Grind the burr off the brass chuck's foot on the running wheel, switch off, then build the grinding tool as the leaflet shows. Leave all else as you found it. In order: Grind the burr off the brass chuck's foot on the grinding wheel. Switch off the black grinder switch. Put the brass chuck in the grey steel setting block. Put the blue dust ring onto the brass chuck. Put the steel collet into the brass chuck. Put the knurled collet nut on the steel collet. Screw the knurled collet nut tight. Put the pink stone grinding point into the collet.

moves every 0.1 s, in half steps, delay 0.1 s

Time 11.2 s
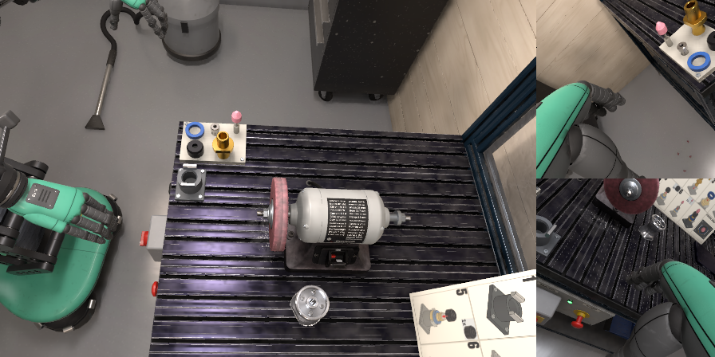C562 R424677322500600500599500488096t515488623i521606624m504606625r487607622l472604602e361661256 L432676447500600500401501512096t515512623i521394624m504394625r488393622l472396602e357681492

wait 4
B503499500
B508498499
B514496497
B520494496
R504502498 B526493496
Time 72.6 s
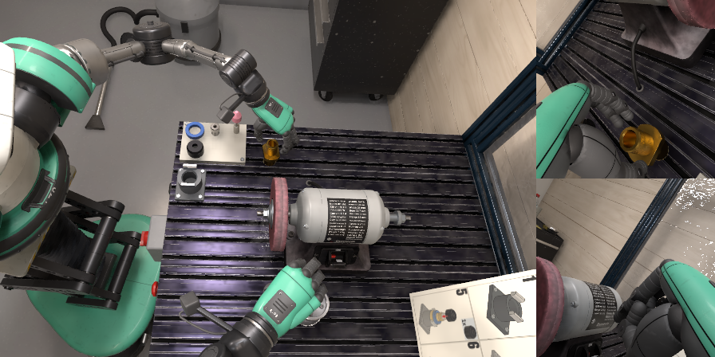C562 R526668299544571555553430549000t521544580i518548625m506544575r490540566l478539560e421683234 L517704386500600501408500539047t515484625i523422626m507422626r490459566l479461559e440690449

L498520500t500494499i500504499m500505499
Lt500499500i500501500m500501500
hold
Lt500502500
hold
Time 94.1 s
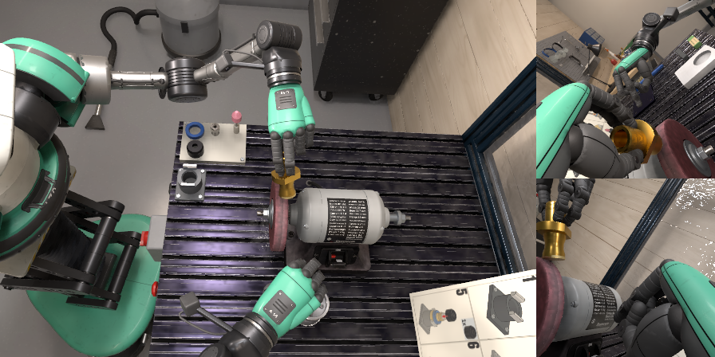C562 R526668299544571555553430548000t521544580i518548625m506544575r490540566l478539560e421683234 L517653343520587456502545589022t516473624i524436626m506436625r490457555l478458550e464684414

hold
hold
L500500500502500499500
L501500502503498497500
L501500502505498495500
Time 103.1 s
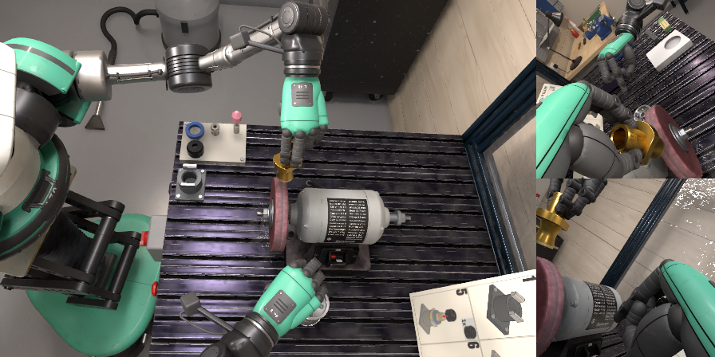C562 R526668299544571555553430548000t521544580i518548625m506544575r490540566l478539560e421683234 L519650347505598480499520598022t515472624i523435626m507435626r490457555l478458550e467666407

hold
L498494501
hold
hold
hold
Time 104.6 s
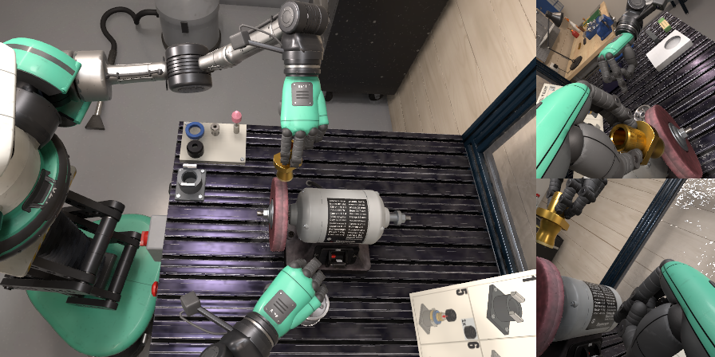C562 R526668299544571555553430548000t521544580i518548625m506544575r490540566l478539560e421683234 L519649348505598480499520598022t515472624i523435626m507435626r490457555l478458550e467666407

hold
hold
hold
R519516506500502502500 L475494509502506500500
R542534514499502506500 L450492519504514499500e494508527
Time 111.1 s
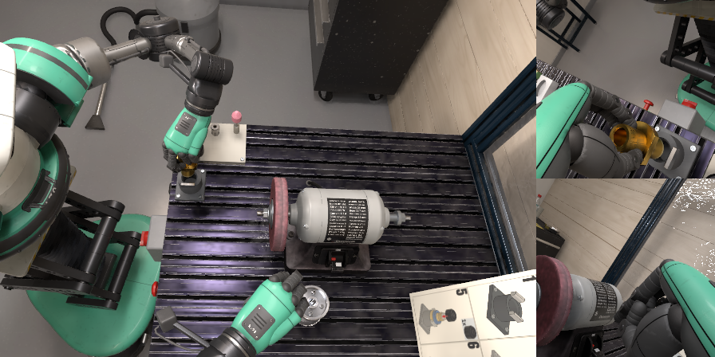C562 R518668293544571555553430549000t521544580i517548625m506544575r490540566l478539560e414684228 L467689366504600500555498583022t515472624i523436626m507435625r490457555l478458550e446683446

hold
hold
hold
hold
hold
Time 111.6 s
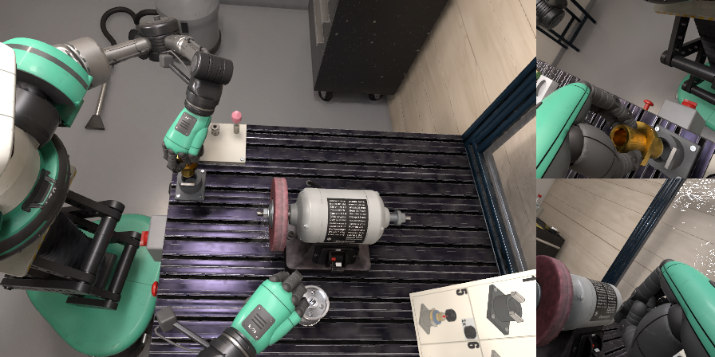C562 R518668293544571555553430549000t521544580i517548625m506544575r490540566l478539560e414684228 L467689366504600500555498583022t514472624i523436626m507435625r490457555l478458550e446683446

hold
hold
hold
Lt503474491
L500498498502496500500
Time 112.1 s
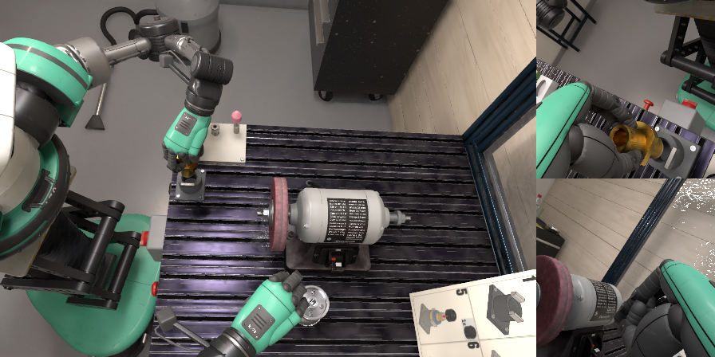C562 R518668293544571555553430549000t521544580i517548625m506544575r490540566l478539560e414684228 L467689366504600500555498583022t514472624i523436626m507435625r490457555l478458550e446683446

L500500498502494500500
L500504498
L500506500
L498506500
L498506500
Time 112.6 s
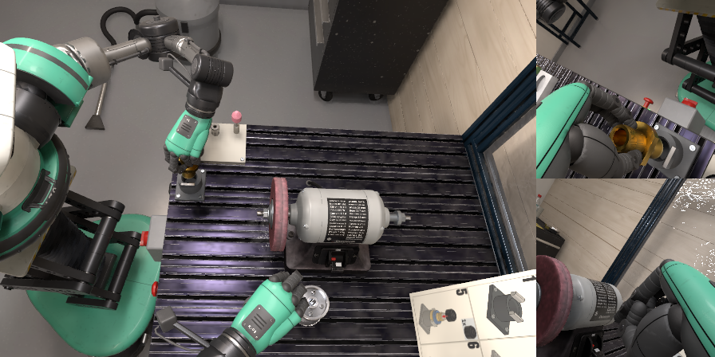C562 R518668293544571555553430549000t521544580i517548625m506544575r490540566l478539560e414684228 L467691366503600501553497585022t514472624i523436626m507435625r490457555l478458550e446683446

L498508500
L500508500
L498508500
L498508501t504474491
L498508501
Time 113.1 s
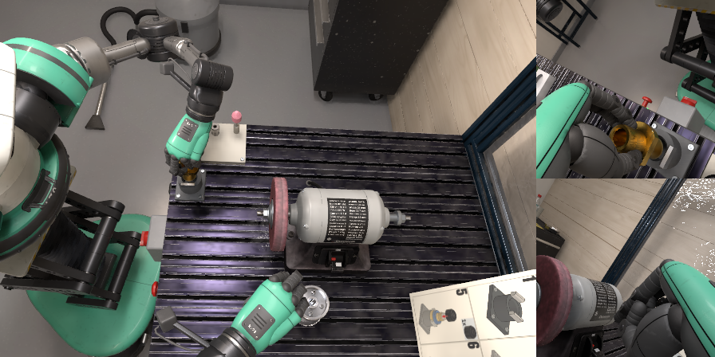C562 R518668293544571555553430549000t521544580i517548625m506544575r490540566l478539560e414684228 L467694365503600501553497585022t514472624i523436626m507435625r490457555l478458550e445684447

L500506500
L500508500
L498508500
L498508500
L498508500
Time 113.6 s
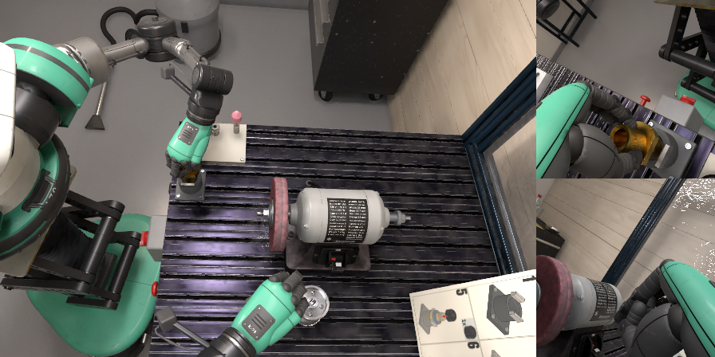C562 R518668293544571555553430549000t521544580i517548625m506544575r490540566l478539560e414684228 L467697365503600501553497585022t515472624i523436626m507435625r490457555l478458550e444685447

L500508500
L500508502
L498508500
L498508500
L498508500
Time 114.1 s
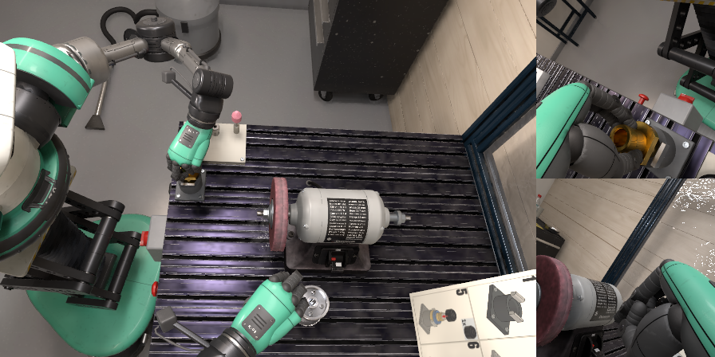C562 R518668293544571555553430549000t521544580i517548625m506544575r490540566l478539560e414684228 L467701365503600501553497585022t515472624i523436626m507435625r490457555l478458550e442686448

L500508502
L498508501
L498508500
L498508500
L500508500
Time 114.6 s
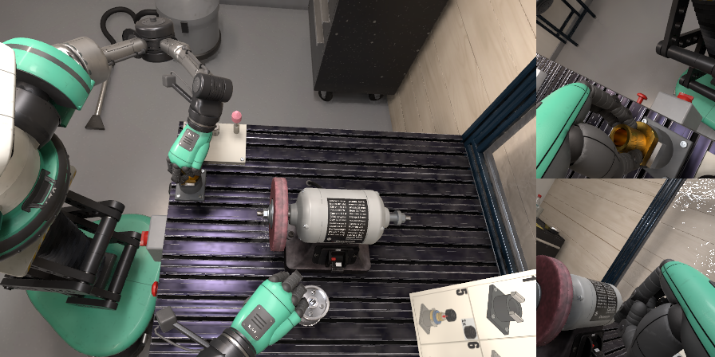C562 R518668293544571555553430549000t521544580i517548625m506544575r490540566l478539560e414684228 L467703365503600501553497585022t515472624i523436626m507435625r490457555l478458550e442686449

L500506502
L500506502
hold
hold
hold
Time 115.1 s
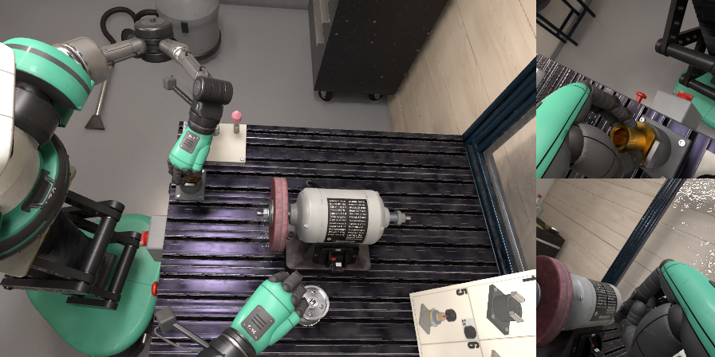C562 R518668293544571555553430549000t521544580i517548625m506544575r490540566l478539560e414684228 L467705365503600501553497585022t514472624i523436626m507435625r490457555l478458550e441687449

hold
hold
hold
L500496500
hold
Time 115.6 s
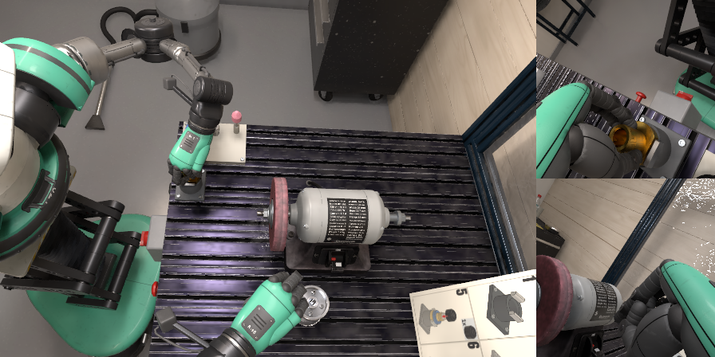C562 R518668293544571555553430549000t521544580i517548625m506544575r490540566l478539560e414684228 L467705365503600501553497585022t514472624i523436626m507435625r490457555l478458550e441687449

hold
hold
hold
hold
hold
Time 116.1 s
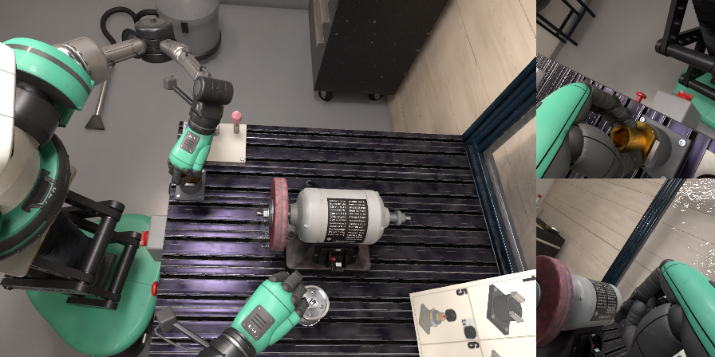C562 R518668293544571555553430549000t521544580i517548625m506544575r490540566l478539560e414684228 L467705365503600501553497585022t515472624i523436626m507435625r490457555l478458550e441687449

hold
Lt504475491i498514495m499511495
L498500501t502488497i499507498m500506498
L498502501t500501500i500499500m501500500
L498504501m500499500
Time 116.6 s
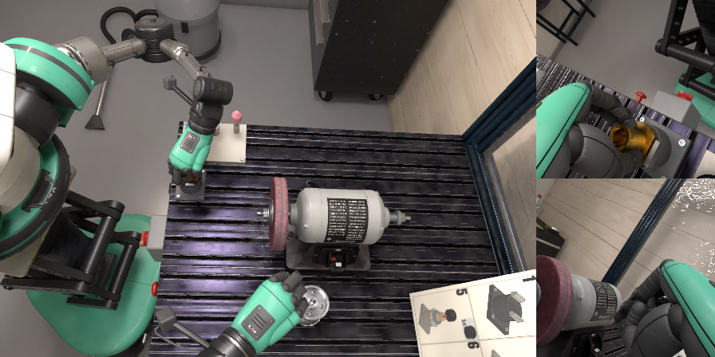C562 R518668293544571555553430549000t521544580i517548625m506544575r490540566l478539560e414684228 L467705365503600501553497585022t515473624i523435626m506435625r490457555l478458550e441687449

Lt500502500i500498500m500498500
L500502502t500502500i500498500m500498500
Lt500503500i500497500m500497500
Lt500508500i500491500m500491500r500501502l500501501
Lt501512500i500487499m500485499r500502506l501503503
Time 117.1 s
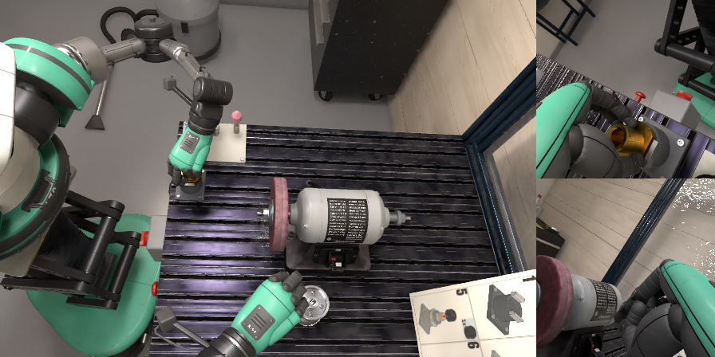C562 R518668293544571555553430549000t521544580i517548625m506544575r490540566l478539560e414684228 L467706366503600501553497585030t514476624i524432626m507431626r490457555l478458550e441687449

Lt501514500i500484499m500485499r500502505l500502505
Lm500491500r500501507l501502506
Li500494500l501501505
Lr500500505l501501504
Lr500500502
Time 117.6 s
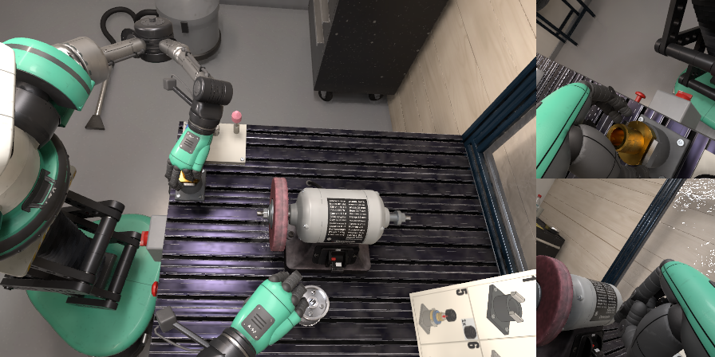C562 R518668293544571555553430549000t521544580i517548625m506544575r490540566l478539560e414684228 L467706366503600501553497585061t515491624i524415625m507415625r490459564l479461558e441687449

Lr500500502
hold
hold
L500482500
L500458500
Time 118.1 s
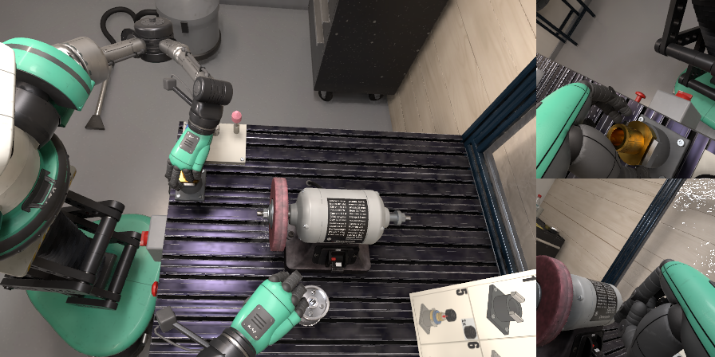C562 R518668293544571555553430549000t521544580i517548625m506544575r490540566l478539560e414684228 L467706366503600501553497585062t515492624i524415625m507415626r490459566l479461559e441687449

L501440513500502500500
L500436535502506500500
L499456566502512502500
L499486592499518504500
L498512608499522504500
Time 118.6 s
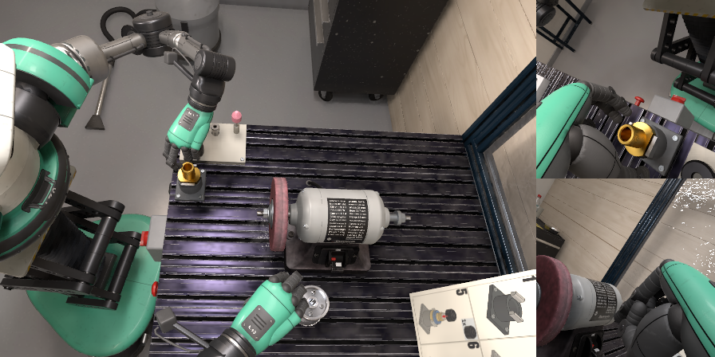C562 R518668293544571555553430549000t521544580i517548625m506544575r490540566l478539560e414684228 L467693374503600501558497582062t515492624i524415625m507415626r490459566l479461559e441683450

L497522612499522504500
L499532604501520504500
L497546592501514504500
L498550571501508502500
L497546549502504500500
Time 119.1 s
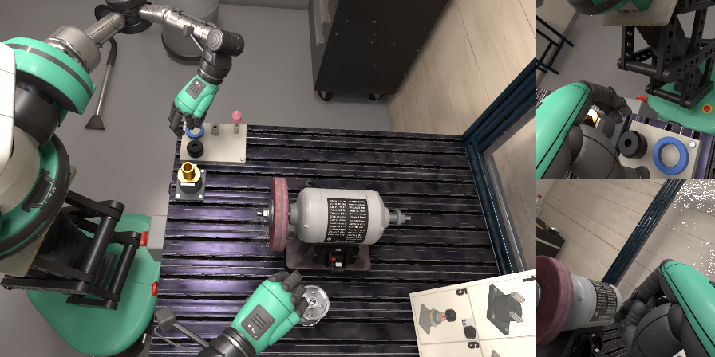C562 R518668293544571555553430549000t521544580i517548625m506544575r490540566l478539560e414684228 L467701399500600500570500572062t515492624i524415625m507415626r490459566l479461559e425675462

L499530524
L500514510
hold
hold
hold
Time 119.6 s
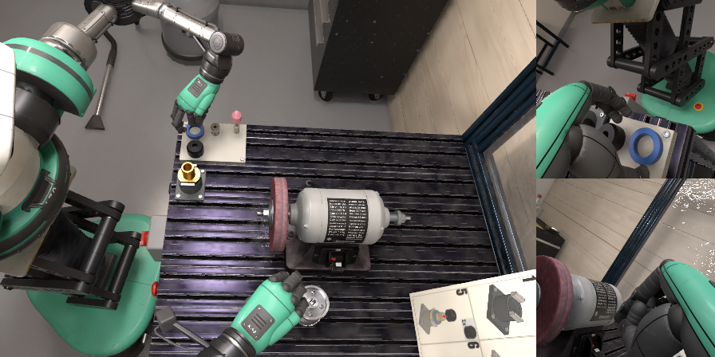C562 R518668293544571555553430549000t521544580i517548625m506544575r490540566l478539560e414684228 L467706404500600500571500571062t515492624i524415625m507415626r490459566l479461559e420671465

hold
hold
hold
L501522496
L504542493
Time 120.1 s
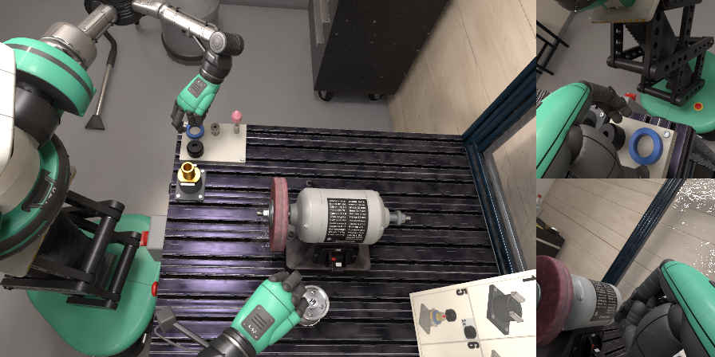C562 R518668293544571555553430549000t521544580i517548625m506544575r490540566l478539560e414684228 L467706404500600501571499571062t515492624i524415625m507415626r490459566l479461559e420671464

L501552494
L500546498
L500530500
hold
hold
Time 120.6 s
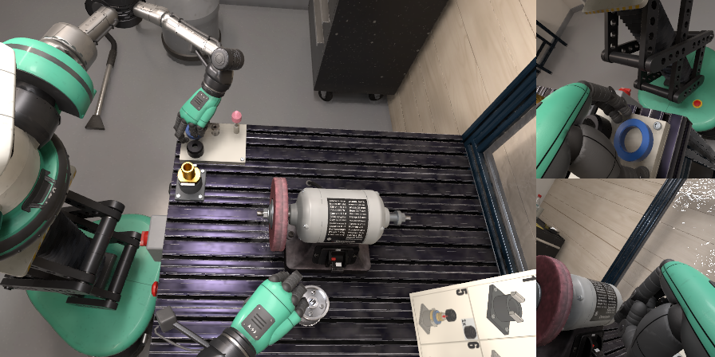C562 R518668293544571555553430549000t521544580i517548625m506544575r490540566l478539560e414684228 L467717403500600501571500571062t515492624i524415625m507415626r490459566l479461559e420673464

hold
hold
Lt500496500i500503500m500504500
Lt500491500i500509500m500509500
Lt500488500i500512500m500512500
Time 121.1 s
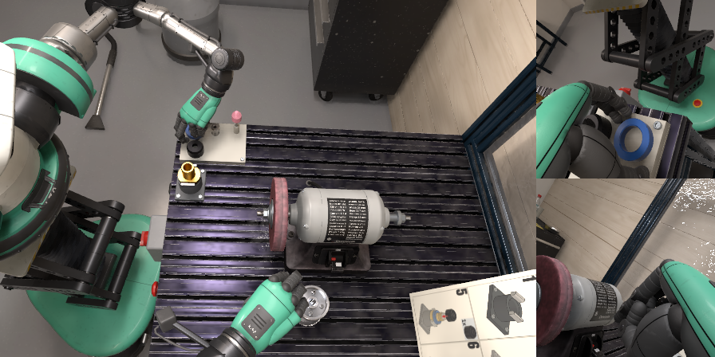C562 R518668293544571555553430549000t521544580i517548625m506544575r490540566l478539560e414684228 L467717403500600501571500571058t515490624i524416625m507417626r490459566l479461559e420673464

Lt500489500i500511500m500507500
Lt500496500i500501500m499502499r500500499
Lt501490498i499502499m499503498r500500497l500499498
Lt501483497i499505499m499507498l501500497
Li499507499m500507498r500500497
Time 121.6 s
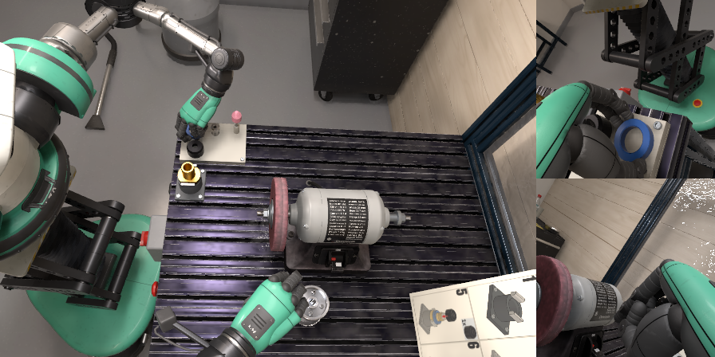C562 R518668293544571555553430549000t521544580i517548625m506544575r490540566l478539560e414684228 L467717403500600501571499571044t515483624i523423625m506424625r490459565l479461558e420673464

L498494500t500484497i500510499m500510498r500500497l501499498
L498472500r500500497l501499498
L499448496r500500497l500500498
L501428478t501483497r500500497l500500498e523510491
R498500500 L502422455
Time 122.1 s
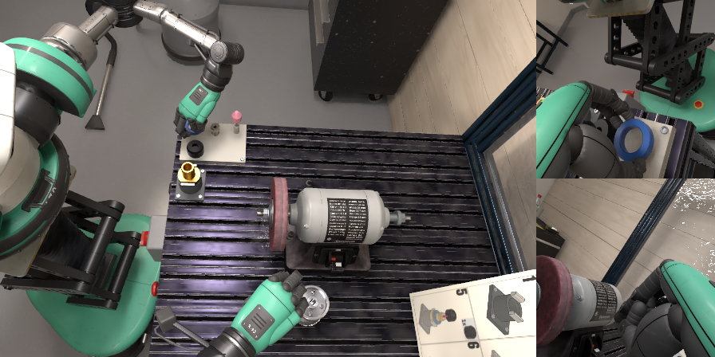C562 R518668293544571555553430549000t521544580i517548625m506544575r490540566l478539560e414684228 L467710403500600501571499571043t515482624i524424625m506425625r490460560l479460555e420672464

L504432431r500499497l500499498
L501446414
L502456404
L500462402r500499498l500499499
L500478402
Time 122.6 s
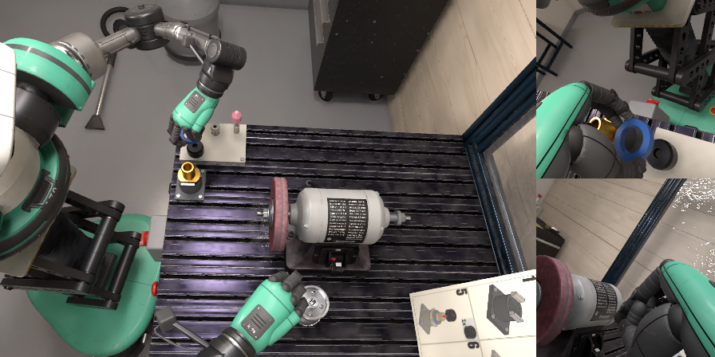C562 R518668293544571554553430549000t521544580i517548625m506544575r490540566l478539560e414684228 L468695384500600501571499571043t515482624i524424625m506425625r490459557l479460552e436682455

L500492410
L500504430
L501508453e520504474
L499506477
hold
